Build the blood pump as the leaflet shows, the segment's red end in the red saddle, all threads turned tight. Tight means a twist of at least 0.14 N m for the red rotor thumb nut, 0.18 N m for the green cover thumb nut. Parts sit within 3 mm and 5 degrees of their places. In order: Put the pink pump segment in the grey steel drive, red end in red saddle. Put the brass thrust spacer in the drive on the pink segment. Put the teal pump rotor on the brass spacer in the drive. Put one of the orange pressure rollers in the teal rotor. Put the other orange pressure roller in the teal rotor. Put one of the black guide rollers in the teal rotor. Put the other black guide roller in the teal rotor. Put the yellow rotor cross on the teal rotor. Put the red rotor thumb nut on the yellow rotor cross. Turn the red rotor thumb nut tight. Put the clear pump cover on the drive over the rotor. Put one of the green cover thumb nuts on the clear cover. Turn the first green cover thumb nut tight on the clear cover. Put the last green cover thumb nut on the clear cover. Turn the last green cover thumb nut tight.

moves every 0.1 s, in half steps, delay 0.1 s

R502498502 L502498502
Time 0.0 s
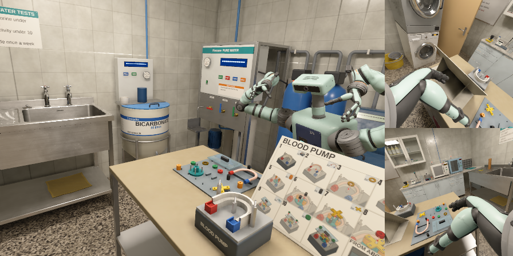C517 R601546574501556417400503500081t513490603i518589604m503590605e594573652 L636540458418557507483465592081t513510603i518411604m503411605e729539451

B500499501
B502495502
R502496502 B504490504
L499496504 B505484506
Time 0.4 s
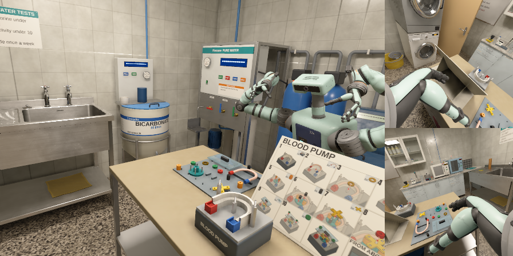C517 R600546574502556417400503500081t513490603i518589604m503590605e592573653 L636540459418557507483465592081t513510603i518411604m503411605e728539453

B507479508
B509475510
B511470512
B512465514
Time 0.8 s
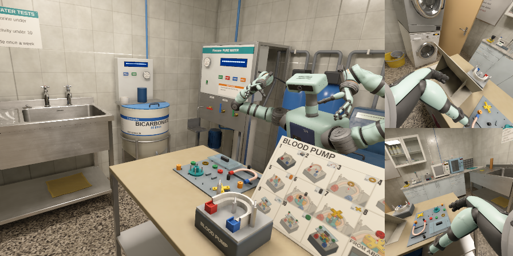C517 R593546581504556417400503497081t513490603i518589604m503590605e582573659 L632540467418557504480465591081t513510603i518411604m503411605e724539463

B514461516
B516458518
B517454519
B518449520
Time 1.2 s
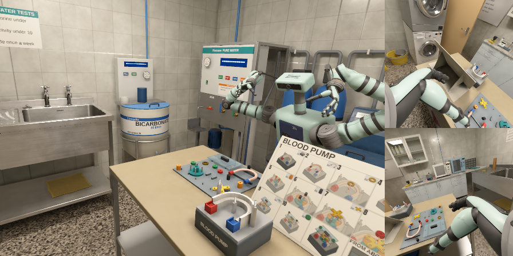C517 R580546591509556418400503491081t513490603i518589604m503590605e565573668 L625540479418557500475465590081t513510603i518411604m503411605e718539480

B519446522
B520444523
B522441524
B523438525
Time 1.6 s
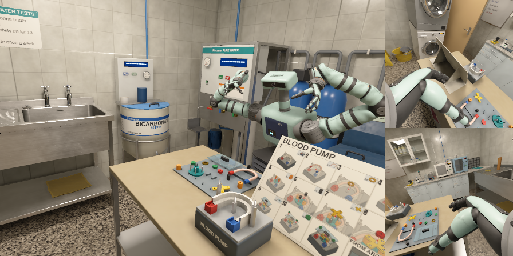C517 R562546604515556418401503484081t513490603i518589604m503590605e542573680 L615540495418557494469465588081t513510603i518411604m503411605e707539502

B523436526
B524434526
B525433527
B525432527
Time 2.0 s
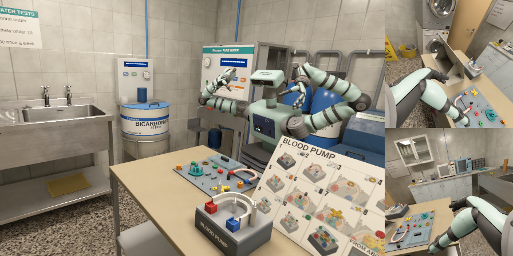C517 R543544616521556420403502476081t513490603i518589604m503590605e514576692 L605539512418556487462464585081t513510603i518411604m503411605e691537528

B526431528
B526432528
B524433528
B524434527
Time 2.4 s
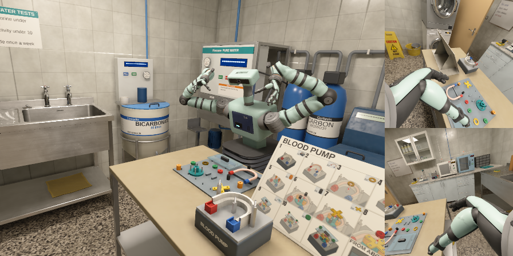C517 R514546628529556422405504468081t513490603i518589604m503590605e484574700 L585540530421558480454465582081t513510603i518411604m503411605e676539553

R516492500 B524434527
B524436527
B523437526
B523438525
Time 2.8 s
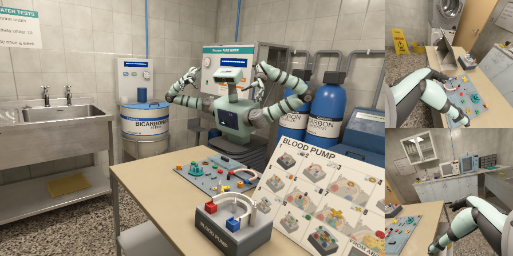C517 R492546637535556425408503460081t513490603i518589604m503590605e454573705 L571540545422557474448465578081t513510603i518411604m503411605e658539575

B522441524
B521444523
B520447521
B519450519
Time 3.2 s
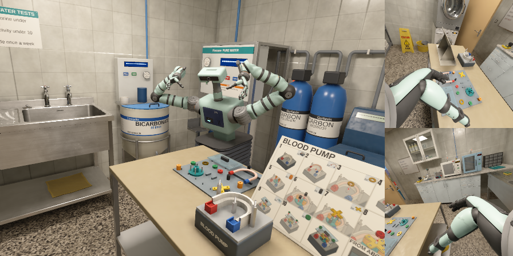C517 R470546643541555427411504454081t513490603i518589604m503590605e428572708 L554539557425558468442465574081t513510603i518411604m503411605e642540594

B517454518
B516458517
B514462516
B511466514
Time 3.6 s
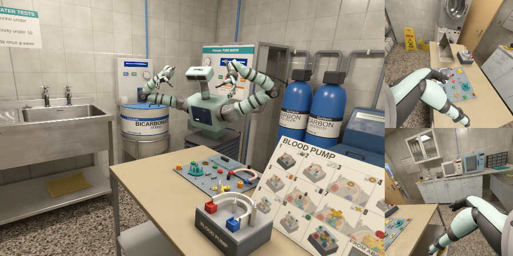C517 R454546646544556429414503449081t513490603i518589604m503590605e409570708 L543539565426557464438465571081t513510603i518411604m503411605e629542606

L514502500 B509471513
B508476510
B506481508
B505486506
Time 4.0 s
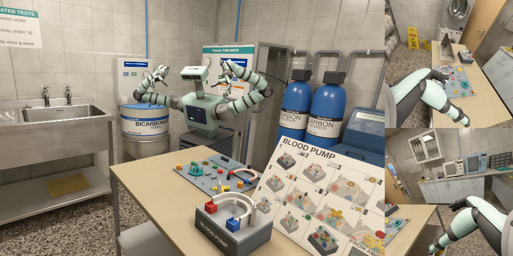C517 R446546649546556431416503446081t513490603i518589604m503590605e397572709 L538539570427557462436465568081t513510603i518411604m503411605e620541614

B504491504
B502495502
L496498501 B501498501
L502496502 B503497502
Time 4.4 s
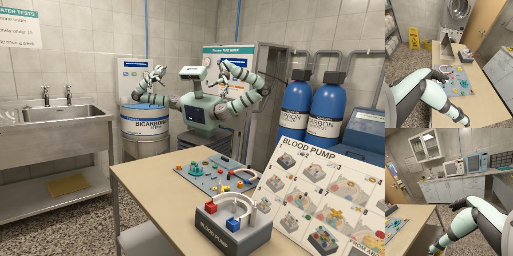C517 R443546648547556432416504445081t513490603i518589604m503590605e394573709 L535540570428558461435465568081t513510603i518411604m503411605e617539615

B507494504
B511491507
B514488509
B517485510
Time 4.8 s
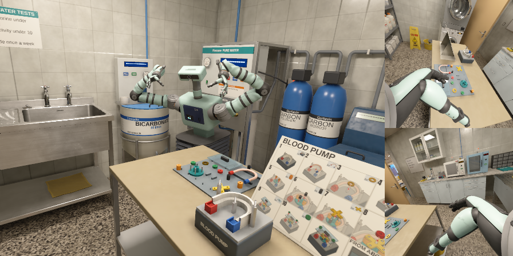C517 R439546645548556432417503444081t513490603i518589604m503590605e388574706 L533540569429557460434465566081t513510603i518411604m503411605e613539615

B520483512
B524480515
B527478517
B530475518
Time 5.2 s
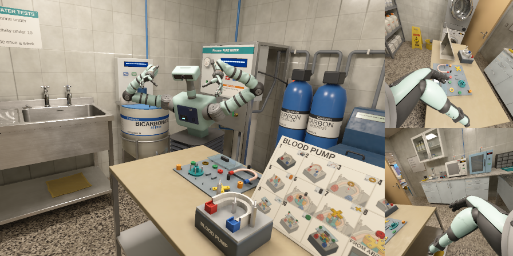C517 R428546639551556435420503440081t513490603i518589604m503590605e374573697 L525540567430557457431465564081t513510603i518411604m503411605e603539617

B532473520
B535471522
B538469523
B540467525
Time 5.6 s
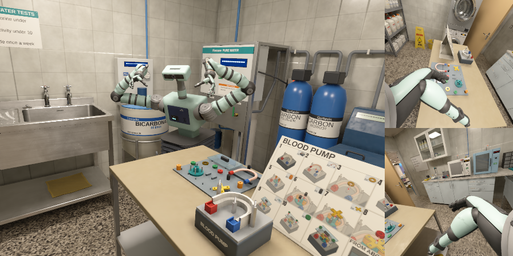C517 R414546630555556438423503436081t513490603i518589604m503590605e360573687 L515540564433557453428465560081t513510603i518411604m503411605e592539617

B543465527
B545463528
B547461529
B549459530
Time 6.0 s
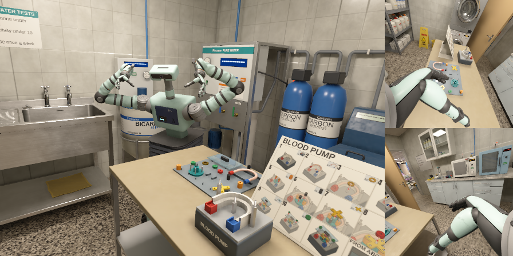C517 R392546613560556443430503429081t513490603i518589604m503590605e331573662 L500540557438557447422465552081t513510603i518411604m503411605e569539618

B551458531
B552458532
B554457532
B555455533
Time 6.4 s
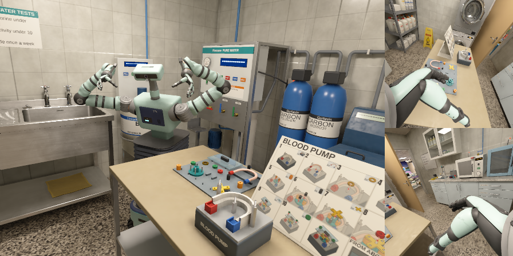C517 R372546593566556449437503422081t513490603i518589604m503590605e306573636 L484540548443557441418465544081t513510603i518411604m503411605e547539615

B556455534
B556454535
B557454535
B557454535
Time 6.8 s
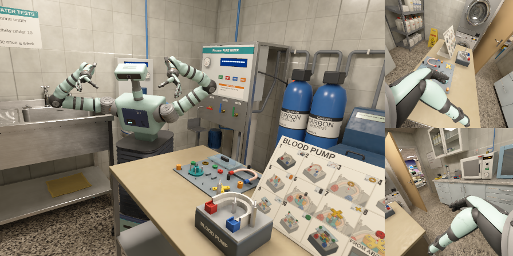C517 R352546569571556457446503416081t513490603i518589604m503590605e282573605 L468539537450557435413465535081t513510603i518411604m503411605e524539611

B557454535
B557453535
B557454534
B556455534
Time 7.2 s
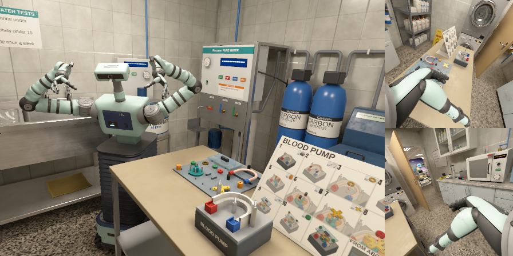C517 R334546543575556465455503411081t513490603i518589604m503590605e261573571 L453540523458557430410465526081t513510603i518411604m503411605e501539603

B555455534
B555455534
B554457532
B552458531
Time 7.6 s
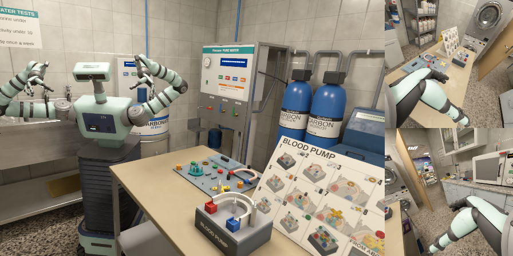C517 R320546517578556473465503406081t513490603i518589604m503590605e245573537 L441539509465557426408465516081t513510603i518411604m503411605e480539594

B550459531
B549460530
B547461529
B545463528
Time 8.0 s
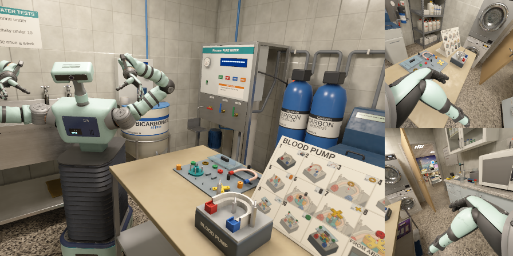C517 R310546492581556480474503404081t513490603i518589604m503590605e233573505 L431540496472557423407465507081t513510603i518411604m503411605e462539583

B542465526
B540467524
B537469523
B535471522
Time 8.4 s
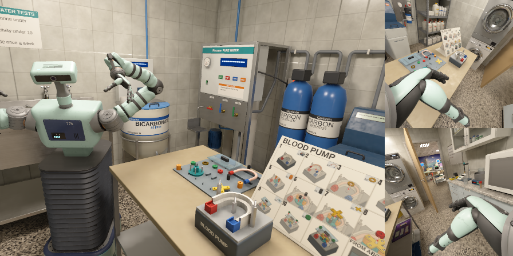C517 R303546471582556487482503402081t513490603i518589604m503590605e225573478 L423540484478557421406465500081t513510603i518411604m503411605e448539574

B532474520
B529476518
B526478516
B523481514
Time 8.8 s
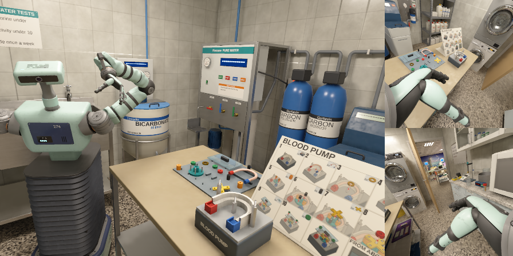C517 R300546455583556491487504401081t513490603i518589604m503590605e221573457 L419540475483557420407465495081t513510603i518411604m503411605e438539566

B520483512
B517486510
B513489509
B510492507
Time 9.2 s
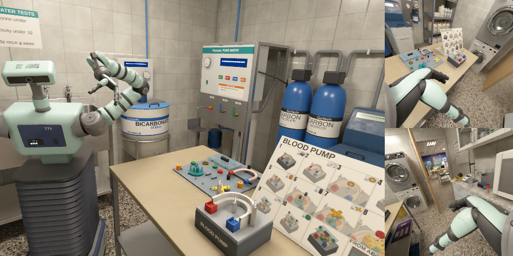C517 R298546445583556494490504401081t513490603i518589604m503590605e220573445 L416540469486558419407465492081t513510603i518411604m503411605e432539561

B507494504
hold
B502499502
B505498505
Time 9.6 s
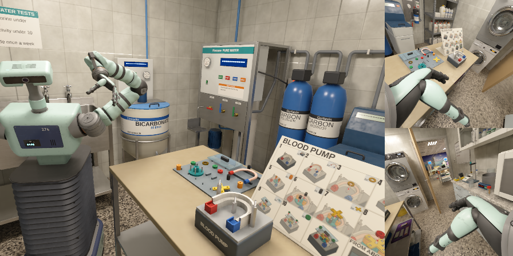C517 R298546443583556495491503400081t513490603i518589604m503590605e219573442 L416539468486557419407465491081t513510603i518411604m503411605e431539560

B510495510
B515493516
B520491521
B525489525
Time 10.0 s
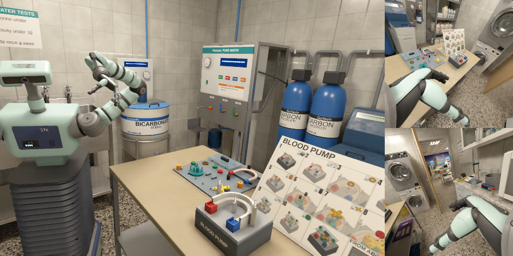C517 R301546435583556499496503400081t513490603i518589604m503590605e223574431 L418540466490557419407465487081t513510603i518411604m503411605e429539558

B530487530
B535485535
B539483539
B543482543
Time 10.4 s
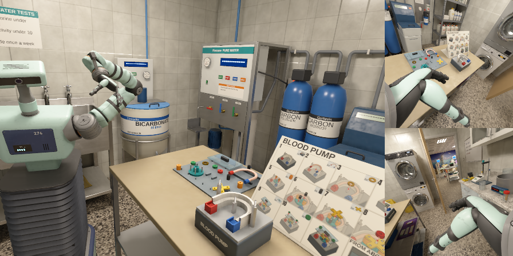C517 R308546421583556506505503400081t513490603i518589604m503590605e229573413 L422540462497557418409465478081t513510603i518411604m503411605e425539555

B546480547
B550479550
B554478553
B557477557
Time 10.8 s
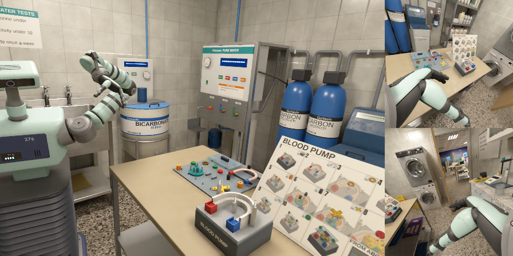C517 R325546395581556520522503402081t513490603i518589604m503590605e250573370 L430539455511557419414465463081t513510603i518411604m503411605e417539546

B559476560
L500498502 B561475562
B563474563
B565474565
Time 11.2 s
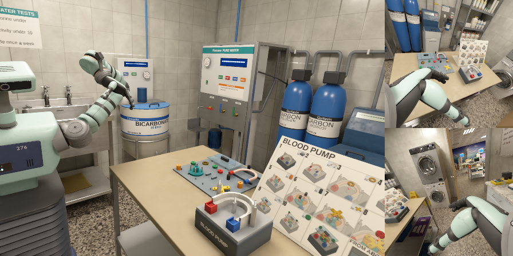C517 R349546370575556535540503408081t513490603i518589604m503590605e280573332 L440539449526557422422465448081t513510603i518411604m503411605e410539536

B566474566
B567473566
B567473567
B567473567
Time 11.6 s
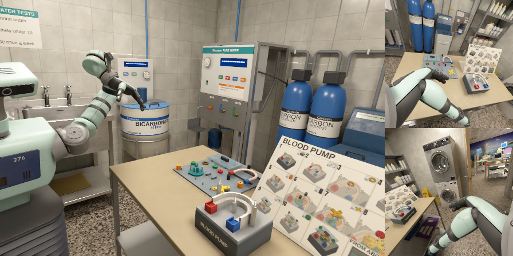C517 R379546348566556550558504419081t513490603i518589604m503590605e320573297 L453540444542557430435465433081t513510603i518411604m503411605e405539524

B567473567
B566474566
B565475564
B563475562
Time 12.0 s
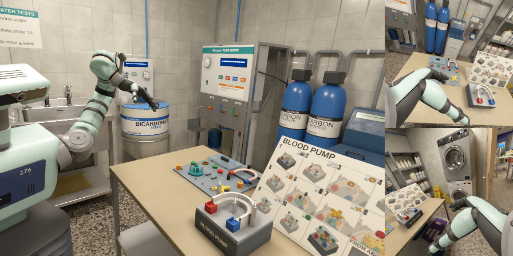C517 R414546334555556562573503432081t513490603i518589604m503590605e366573272 L466539442555557440450465421081t513510603i518411604m503411605e403539511

B560475561
B558476559
B556477556
B553478552
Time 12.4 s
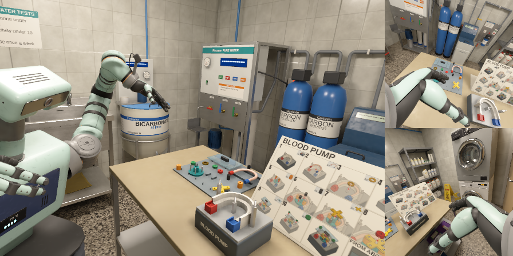C517 R446546327543556571585503447081t513490603i518589604m503590605e411573257 L478539444566557451465465413081t513510603i518411604m503411605e403539499

B549480549
B545481546
B541483542
B537484537
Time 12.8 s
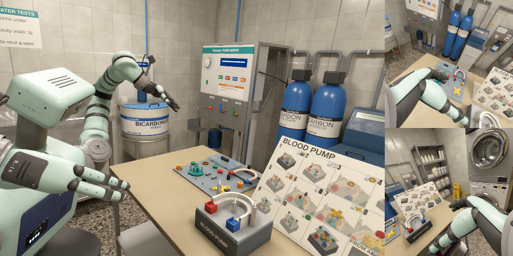C517 R472546326532556577591504459081t513490603i518589604m503590605e447573252 L487540446572557461478465409081t513510603i518411604m503411605e405539490

B533486533
B528488529
B523490524
B518491518
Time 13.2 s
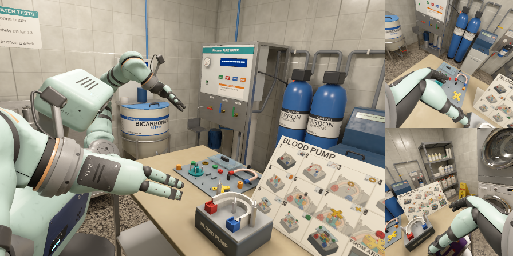C517 R489546328525556579595504468081t513490603i518589604m503590605e471573251 L493540448575558467487465407081t513510603i518411604m503411605e407539485

B514494513
B509496509
hold
hold
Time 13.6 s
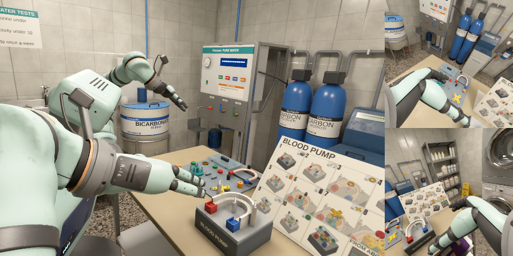C517 R494546328522556580596504471081t513490603i518589604m503590605e478573251 L495540449576558470489465407081t513510603i518411604m503411605e407539483

hold
hold
hold
hold
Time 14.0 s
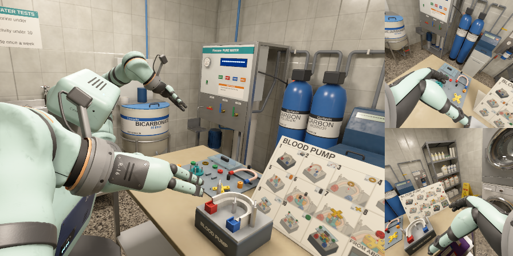C517 R493546328523556580596503471081t513490603i518589604m503590605e478573251 L494540449576557470489465407081t513510603i518411604m503411605e408539483

hold
hold
hold
Lt500501500i500499500
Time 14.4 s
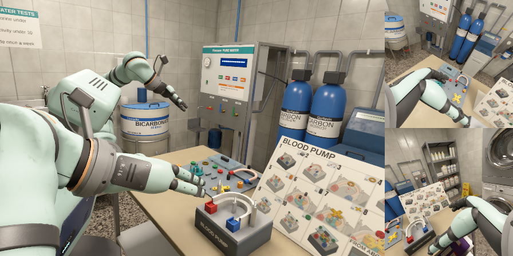C517 R494546328523556580596503471081t513490603i518589604m503590605e478573251 L494540449576557470489465407081t513510603i518411604m503411605e408539483

Lt500505498i500494497m500497498
Lt498512493i500486492m500489494
Lt499516490i500481488m500486492
Lt500515488i500484488m500486490
Lt500510491i500489491m500491493
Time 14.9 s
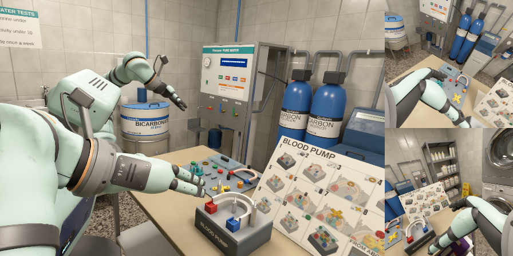C517 R494546328523556580596503471081t513490603i518589604m503590605e478573251 L494540449576557470489465407081t511524596i518398598m503399599e408539483

Li500494493m500492493
Lt501502497i500497496m500495496
Lt501501499
L498498500
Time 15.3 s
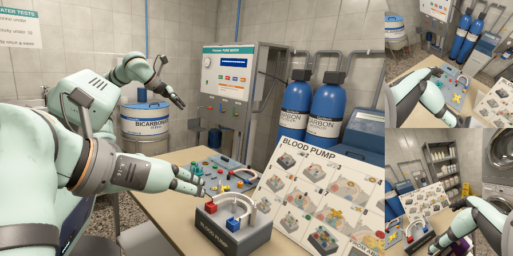C517 R494546328523556580596503471081t513490603i518589604m503590605e478573251 L494540449576557470489465407081t512531589i518390590m503390591e408539483

L502500500498502500500
L512502496494506501500e511502507
L521504493490512499500e517504508
L531506490484516500500e522508513
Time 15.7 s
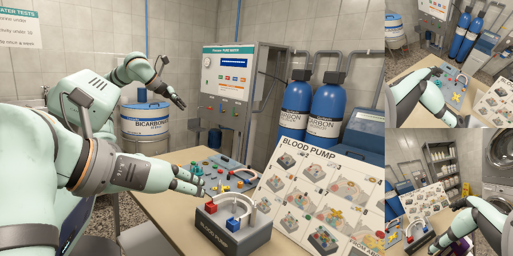C517 R494546328523556580596503471081t513490603i518589604m503590605e478573251 L496540448575557465486462409081t513531589i518390589m503390591e410540484

L541510487480520499500e531512518
L548512483473522497500e537516521
L556512480465524497500e541520523
L566514477459526495500e548524524
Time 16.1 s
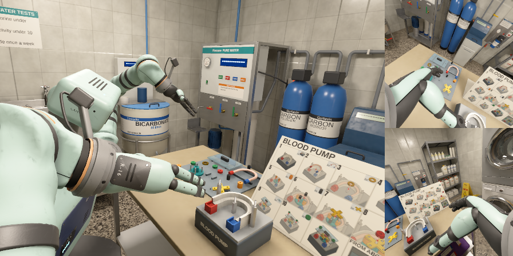C517 R494546328523556580596503471081t513490603i518589604m503590605e478573251 L506543444568548444472447420081t513531589i518390589m503389591e417543489

L571512474453526494500e554530525
L577510476444522491500e560536526
L586510480436518488500e562542526
L593512488430512487500e565546522
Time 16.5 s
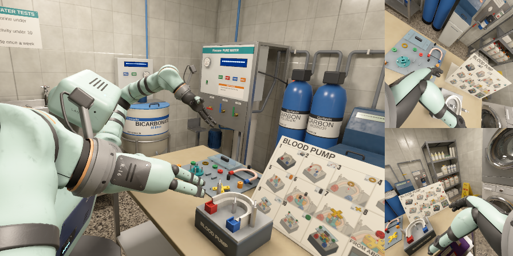C517 R494546328523556580596503471081t513490603i518589604m503590605e478573251 L523545438557518420457423453081t513531589i518390589m503389591e429551494

L601516501426502490500
L609524516420492490500
L615536531416482491500
L617548549413470496500e571572505
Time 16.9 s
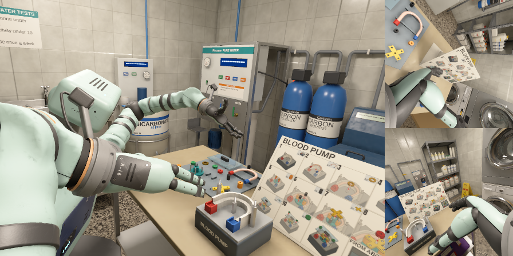C517 R494546328523556580596503471081t513490603i518589604m503590605e478573251 L547548440556466425450413502081t513531589i518390589m503389591e445564497

L616558567406460503500e572572494
L605560579400452507500e571572488
L588556581401450515500e562566484
L568548574404456521500e554554481
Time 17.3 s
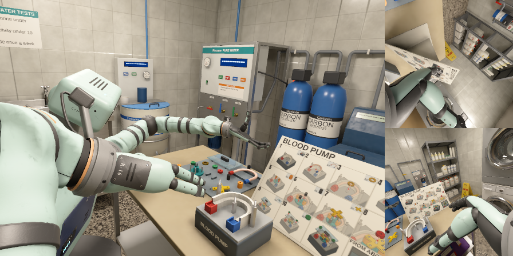C517 R494546329523556580596503471081t513490603i518589604m503590605e478573251 L570558454571434474446426540081t513531589i518390589m503389591e456576497

L553548562407462529500e549546477
L540556545410468534500e545542476
L532568528413474540500e543540474
L523582509415478546500e539534475
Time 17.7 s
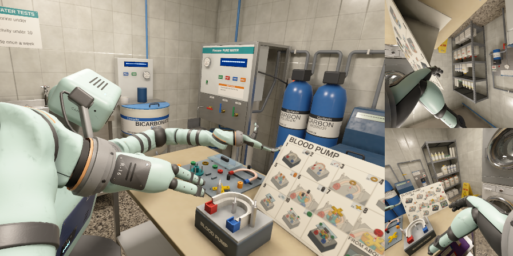C517 R494546328523556580596503471081t513490603i518589604m503590605e478573251 L584573471581462544442457570081t513531589i518390589m503390591e468589491

L513590492422482549500e539530473
L504590481427486554500e534530471
L492588483429488558500e533524471
L481580490433486559500e529516476
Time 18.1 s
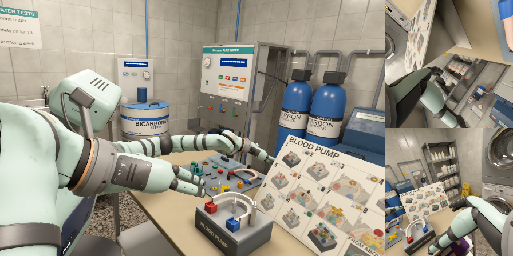C517 R494546328523556580596503471081t513490603i518589604m503590605e478573251 L587596470576527559445481581081t513531589i518390589m503390591e475594486

L470566504439484561500e527508478
L462552517443484560500e524500481
L453536526447486557500e520492483
L446522531453488555500e518488485
